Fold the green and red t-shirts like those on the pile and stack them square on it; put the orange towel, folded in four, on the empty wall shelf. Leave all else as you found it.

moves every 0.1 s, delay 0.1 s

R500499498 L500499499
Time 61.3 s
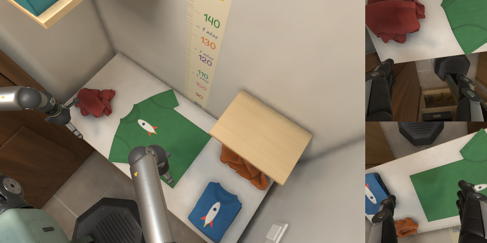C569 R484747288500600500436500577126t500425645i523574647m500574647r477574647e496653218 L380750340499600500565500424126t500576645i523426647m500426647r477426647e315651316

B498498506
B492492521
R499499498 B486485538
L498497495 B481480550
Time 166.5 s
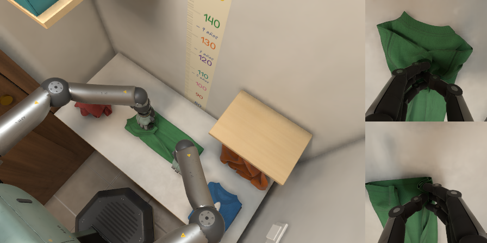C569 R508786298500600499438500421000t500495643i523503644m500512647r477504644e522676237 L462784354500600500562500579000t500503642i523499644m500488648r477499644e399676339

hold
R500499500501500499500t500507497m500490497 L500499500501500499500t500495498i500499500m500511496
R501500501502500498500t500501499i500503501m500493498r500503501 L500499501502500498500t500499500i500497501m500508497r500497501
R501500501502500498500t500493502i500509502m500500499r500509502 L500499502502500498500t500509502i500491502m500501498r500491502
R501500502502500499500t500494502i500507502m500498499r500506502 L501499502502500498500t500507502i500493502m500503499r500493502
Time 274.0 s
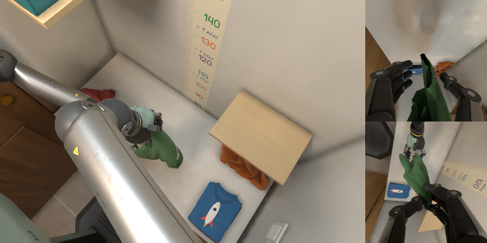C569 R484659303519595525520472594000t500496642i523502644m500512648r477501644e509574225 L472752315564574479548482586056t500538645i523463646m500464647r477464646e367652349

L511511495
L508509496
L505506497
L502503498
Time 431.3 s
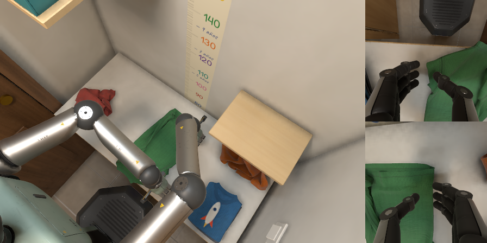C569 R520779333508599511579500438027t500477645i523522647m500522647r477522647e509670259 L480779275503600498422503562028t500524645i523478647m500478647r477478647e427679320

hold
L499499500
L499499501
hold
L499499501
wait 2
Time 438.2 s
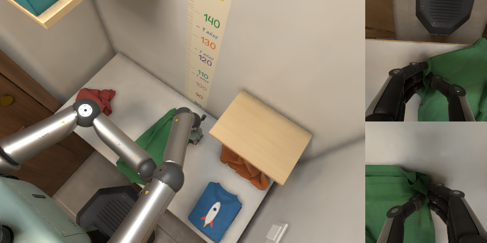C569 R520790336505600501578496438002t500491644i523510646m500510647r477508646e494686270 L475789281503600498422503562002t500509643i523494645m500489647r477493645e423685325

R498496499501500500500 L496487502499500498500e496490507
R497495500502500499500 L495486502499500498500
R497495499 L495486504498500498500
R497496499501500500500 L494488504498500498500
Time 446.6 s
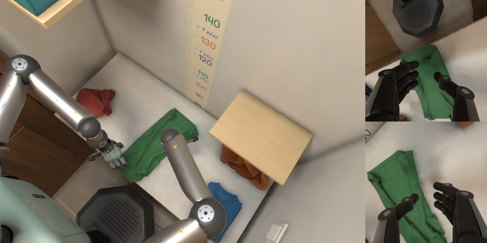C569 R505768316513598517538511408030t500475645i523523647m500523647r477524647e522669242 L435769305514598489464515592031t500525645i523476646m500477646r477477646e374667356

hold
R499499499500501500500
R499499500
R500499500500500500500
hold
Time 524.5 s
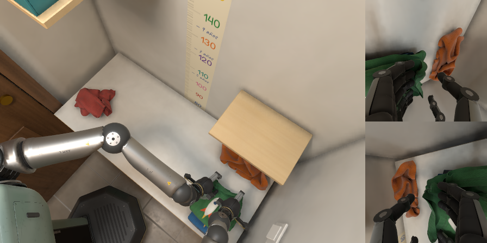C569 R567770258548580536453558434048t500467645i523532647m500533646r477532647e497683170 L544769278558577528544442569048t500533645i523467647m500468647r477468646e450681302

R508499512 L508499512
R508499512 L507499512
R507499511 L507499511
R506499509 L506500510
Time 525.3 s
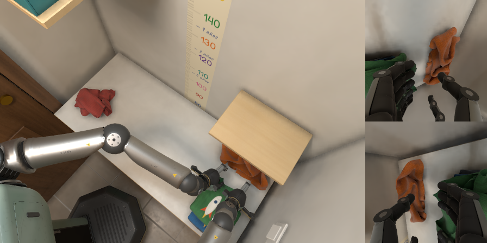C569 R574771267548580536453558434048t500467645i523532647m500533646r477532647e496686184 L551771287558577528544442569048t500533645i523467647m500468647r477468646e450682302

R500498501 L499498502e502499494
R498491500 L499490501
R498484499499500500500 L498484500499500500500
R498480499498500501500 L497481500499500501500
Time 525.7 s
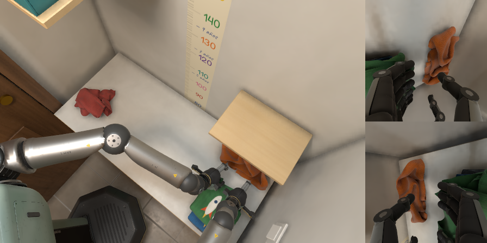C569 R574770267548580536453558434048t500467645i523532647m500533646r477532647e496686185 L551769287558577528544442569048t500533645i523467647m500468647r477468646e450681301

R496479499498500502500 L497480498498501502500
R494481496497500503500 L495481495497501503500
R493481492496500503500 L492481493496500503500
R491482489496500503500 L490481490496500503500
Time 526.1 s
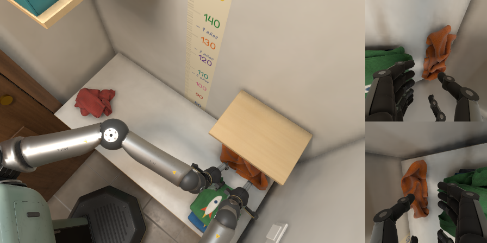C569 R573762266545583533451554432048t500467645i523532647m500533646r477532647e496681185 L550761286555580525546446570048t500533645i523467647m500468647r477468646e450676303

R489482487497500503500 L489482488497501503500
R487484486497500503500 L488484486497501503500
R489487487497501502500 L489488487497501503500
R491491490497501501500 L491491491498500502500
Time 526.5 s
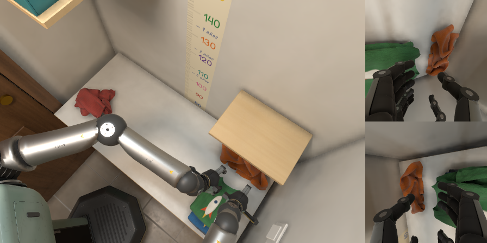C569 R569755260542586529449549429048t500467645i523532647m500533646r477532647e497675180 L546754280552583520549452573048t500533645i523467647m500468647r477468646e449671305

R494496495498500501500 L494495496
hold
R499499501
L499500500
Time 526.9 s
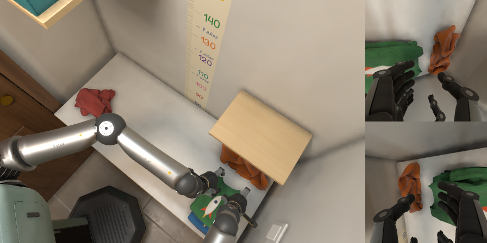C569 R567754258541587527448547429048t500467645i523532647m500533646r477532647e497673178 L544753278551584519550454573048t500533645i523467647m500468647r477468646e449670306

B499500500
B491498500
B477494500
B462491501
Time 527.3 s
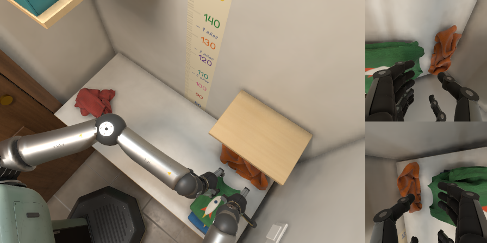C569 R566754257541587526448546428048t500467645i523532647m500533646r477532647e496672178 L543754277550584519550454573048t500533645i523467647m500468647r477468646e448670305

B452488501
B449488500
B453489500
B464491501
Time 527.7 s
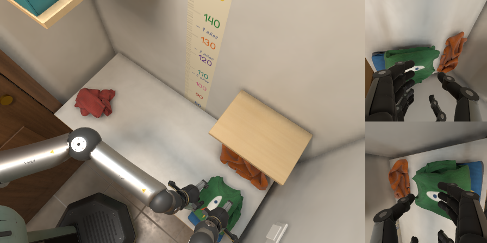C569 R547752244541587527448547429048t500467645i523532647m500533646r477532647e480672165 L523752264551584519549453573048t500533645i523467647m500468647r477468646e432670294

B479495501
hold
hold
R499500501500500500500
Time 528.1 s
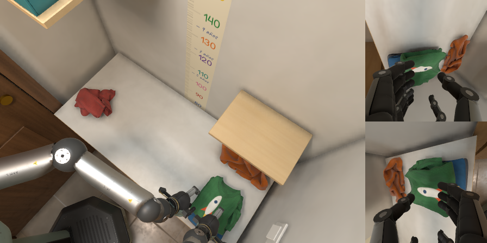C569 R541753240541587527448547428048t500467645i523532647m500533646r477532647e471673161 L518753260551584519549453573048t500533645i523467647m500468647r477468646e423671287

hold
hold
hold
hold
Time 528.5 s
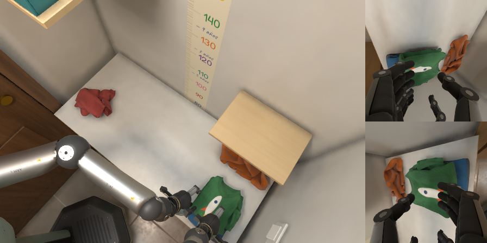C569 R541753240541587527448547429048t500467645i523532647m500533646r477532647e472672160 L518753260551584519549453573048t500533645i523467647m500468647r477468646e423670288

hold
hold
hold
R493500496501500499500 L492495503t500499500
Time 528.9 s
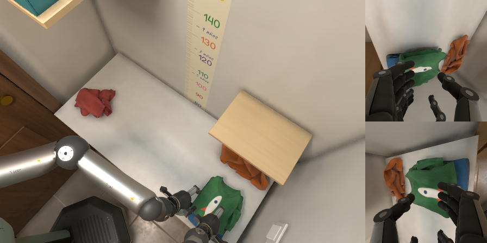C569 R541754240541587527448547428048t500467645i523532647m500533646r477532647e472673160 L518753260551584519549454574048t500533645i523467647m500468647r477468646e423670287

R488503491503500498500t500499500 L485491507500500501500t500496500i500502500m500502500r500502500
R484507486505500497500 L479488511500500503500t500499500m500501500r500501500
R481510484506499496500 L474486514501499504500t500496500i500505500m500504500r500504500
R481511484506499495500 L472486515501499504500i500502500m500502500r500502500
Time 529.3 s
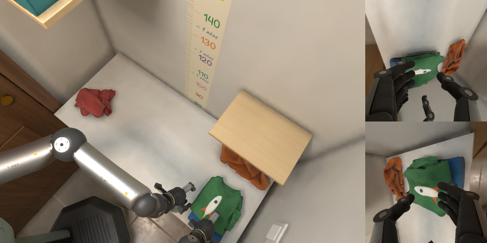C569 R536756236544584532450552431048t500466645i523532647m500533646r477532647e472674151 L511749264548585519551455573045t500532645i523469647m500469647r477469646e421668293

R483512486507499496500t500499500i500501500r500501500 L471487516500500504500t500493499i500503499m500504499r500503499
R487512490507499496500 L470489516500500504500t500498500i500503500m500502500r500502500
R492512494506500496500 L470492516500499504500i500501500m500501500r500501500
R495513498505500497500 L471493516500499504500t500496499i500503500m500502500r500503500e488490517
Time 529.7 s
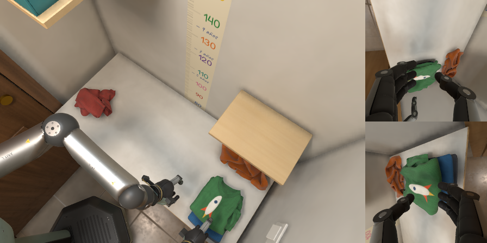C569 R530762231549577540455562436049t500466645i523533647m500533646r477533647e471679136 L499744271543588520553457574037t500527644i523472646m500472646r477472646e416663303

R497513499504499497500 L471494516501500504500t500500501i500501500m500501500r500501500e488481513
R499514499503499498500 L469495516501500505500t500500501e488480511
R499513500503499498500 L469495515501499505500t500495500i500503500m500503500r500502500e488481510
R499513500503500498500 L469496515501499505500t500500501i500501500m500501500r500501500e487485511
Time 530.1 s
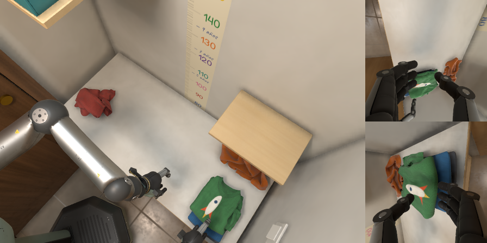C569 R530768231551573545457567439049t500466645i523533647m500533646r477533647e469684132 L486742277538590521555460573036t500527645i523474646m500473646r477474646e410656310

R499514499503500498500 L470497515501499505500t500501500m500501500e486484511
R499511500 L475499513500499504500t500502500e489486507
R499507500502499499500 L482498509e492491505
R498504500 L490499505500500502500
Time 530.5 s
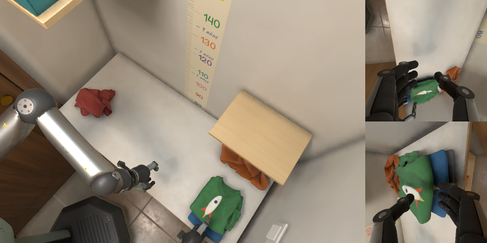C569 R530773231552571548459570441049t500466645i523533647m500533646r477533647e469688131 L475741283532592522556462574034t500526645i523475646m500475646r477474646e403649314

L496499502501500501500
hold
hold
R500500502
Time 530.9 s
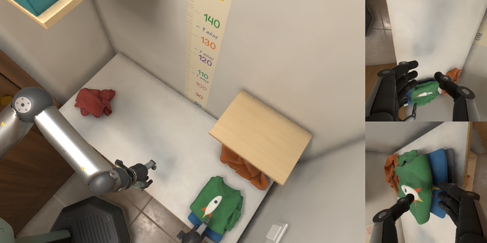C569 R530774230552570549460571442049t500466645i523533647m500533646r477533647e468689131 L473741284531592523556462574034t500527645i523475646m500475646r477474646e402648315

R502502504
R503503506
R504503508
R506502509
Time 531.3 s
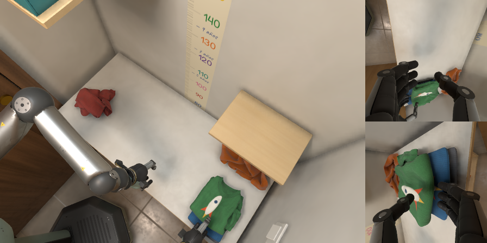C569 R531775232552570549460571442049t500466645i523533647m500533646r477531646e469690132 L473741284531592523556462574034t500527645i523475646m500475646r477474646e402647315

R507501509r500503501
R505501508r500504501
R503501506
Rr500505501
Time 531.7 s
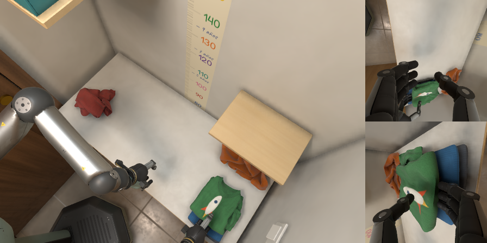C569 R534776236552570549459570442049t500466645i523533647m500533646r477531646e469691137 L473741284531592523556462574034t500527645i523475646m500475646r477474646e402648315

R500500501
Rr500505501
Rr500505501
Rr500505501
Rt500502500i500498500m500498500r500500501
R498501499t500501500i500499500m500499500r500499500
R498502498t500505500i500497500m500498500r500497500
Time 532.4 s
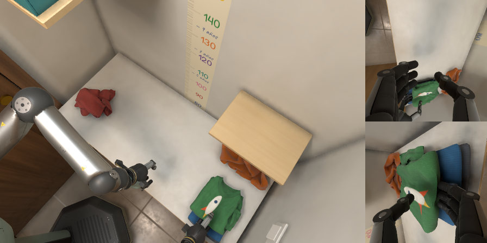C569 R534776236552570549459570442048t500466645i523533647m500532646r477532647e470691138 L473741284531592523556462574034t500527645i523475646m500475646r477474646e402648315

R498502498t500510498i500495499m500495499r500495499
R498502498t500509498
R498502499t500511497i500493499m500493499r500495499
R498502499t500506499i500495500
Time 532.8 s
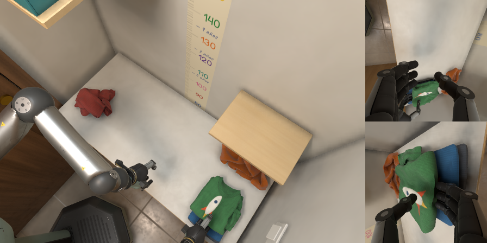C569 R534777236552570548459570442037t500473644i523529646m500528646r477526646e469691137 L473741284531592523556462574034t500527645i523475646m500475646r477474646e402648315

R498502499t500508499i500494500m500494500r500496500
R498502499t500504500
R498502498t500506499i500495499m500495500r500496500
Rt500503500i500497500
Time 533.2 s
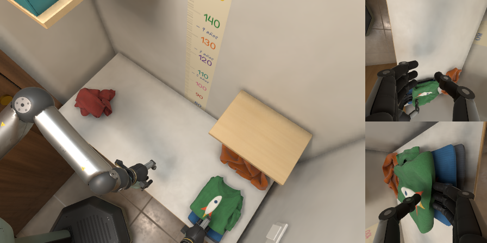C569 R533777235552570548459570442023t500481642i523522646m500522645r477520645e469692137 L473741284531592523556462574034t500527645i523475646m500475646r477474646e402648315

R498502499t500505499i500495499m500495499r500497500
R498502499t500502500i500497500m500497500r500499501
R498502498t500506499i500495499m500496499r500498500
R498502498t500506499m500496500r500498500
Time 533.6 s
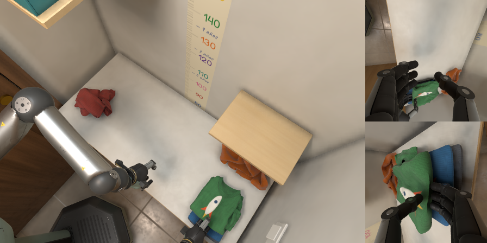C569 R533778234552570548459570442014t500485642i523518645m500517645r477514644e469692136 L473741284531592523556462574034t500527645i523475646m500475646r477474646e402648315

R498502499i500496500m500496500
R498502499t500504499i500497500m500497500r500499500
Rt500504500i500496500m500497500r500499501
Rm500497500r500499501
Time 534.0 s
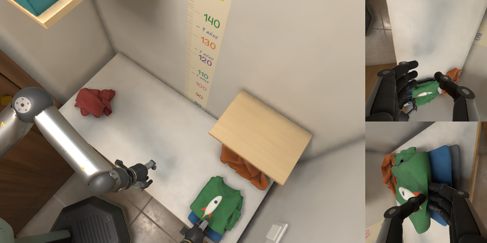C569 R532779234552570548460570442005t500490641i523514645m500513645r477510644e469692136 L473741284531592523556462574034t500527645i523475646m500475646r477474646e402648315

Rt500503500i500497500m500497500r500499501
R499500500t500504499i500497500m500496499r500498500
Ri500497500m500496499
Rt500505499i500497500m500495499r500498500
Ri500497499
Rt500505498r500498500
Rt500506497i500497499m500494498
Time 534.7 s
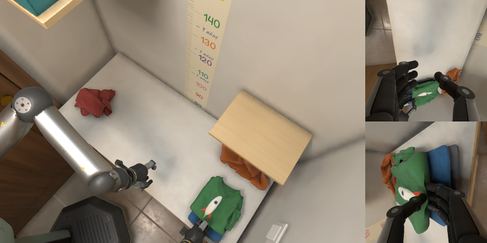C569 R532779234552570548460570442001t500493642i523508645m500511646r477507645e469692136 L473741284531592523556462574034t500527645i523475646m500475646r477474646e402648315

Rr500497499
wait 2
R499497499
R499495499
R498492498
R497490497
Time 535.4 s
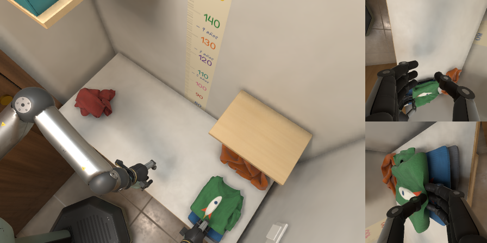C569 R532778233552570548460570442001t500493642i523507644m500511646r477506644e469692135 L473741284531592523556462574034t500527645i523475646m500475646r477474646e402648315

R497491496
R497494495t500502500i500500501m500496499r500501501
R496496494t500499501i500502501m500497499r500502501
R496498494t500500501
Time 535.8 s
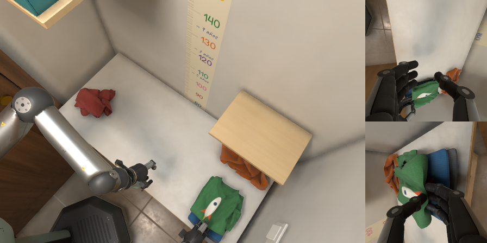C569 R531775231552570549460571442001t500492642i523508645m500511646r477506645e469690132 L473741284531592523556462574034t500527645i523475646m500475646r477474646e402647315

R495499493
R495499493
R495499492i500499500
R494499492t500502499
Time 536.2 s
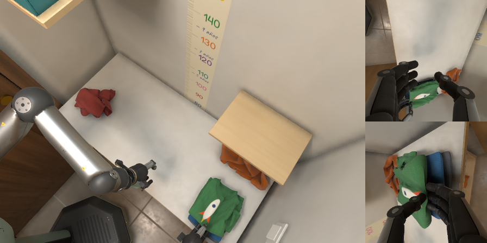C569 R530775228553570548460571442001t500491643i523509646m500511646r477507645e468690129 L473741284531592523556462574034t500527645i523475646m500475646r477474646e402647315

R495499493m500497499
R497499495r500499500
R498499498
R498499499
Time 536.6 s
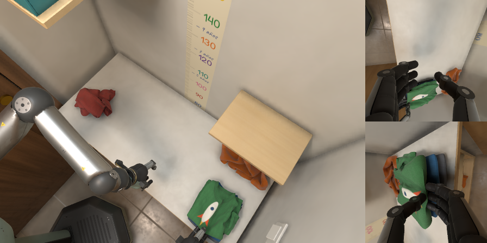C569 R528775226552570548460571442001t500492643i523508646m500511646r477507645e467690126 L473741284531592523556462574034t500527645i523475646m500475646r477474646e402648315

hold
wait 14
R499502500
R498505499
R497506498e501501504
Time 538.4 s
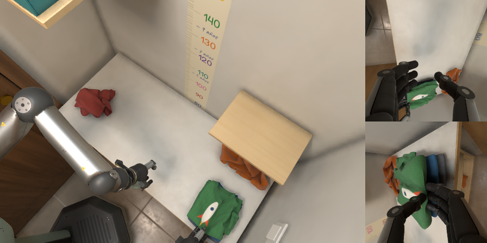C569 R528776225552570548460571442001t500491643i523508646m500511646r477506645e467690126 L473741284531592523556462574034t500527645i523475646m500475646r477474646e402648315

R498506498
hold
R498501500
hold
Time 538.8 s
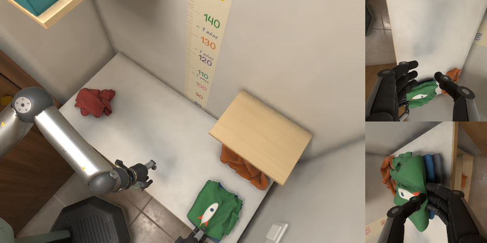C569 R528779225552570549460571442001t500491643i523508646m500511646r477506645e467690126 L473741284531592523556462574034t500527645i523475646m500475646r477474646e402647315

hold
hold
R499498501
R500497501t500501500i500501500m500498500r500502501
R500496501t500496501i500504501m500501500r500505501
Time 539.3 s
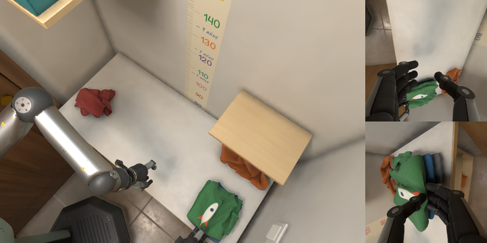C569 R528779225552570549460571442001t500491643i523508646m500511646r477506645e467690127 L473741284531592523556462574034t500527645i523475646m500475646r477474646e402647315

R500496501t500495501m500501500r500505501
R500496502t500491501i500506501m500505500r500508501
Rt500496501i500502500m500502500r500503500
R499497501t500495500i500504500m500504500r500505500
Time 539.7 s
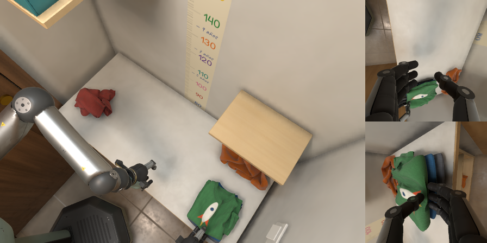C569 R528777226552570549460571442009t500486644i523513647m500513646r477513646e467690127 L473741284531592523556462574034t500527645i523475646m500475646r477474646e402647315

R500497501t500498500i500502500m500502500r500502500
R500497501t500495500i500505500m500505500r500505500
R499497501t500492500i500508500m500507500r500507500
Rt500492500i500508500m500508500r500508500
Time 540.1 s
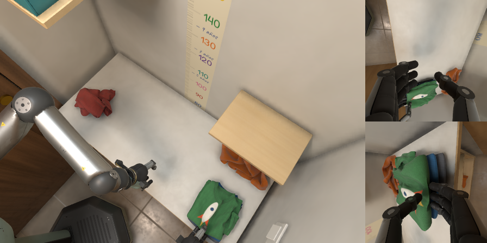C569 R529777226552570549460571442017t500482645i523517646m500517646r477517646e467690127 L473741284531592523556462574034t500527645i523475646m500475646r477474646e402647315

hold
R499499500
hold
Rt500499500i500501500r500501500
R496498496t500499500
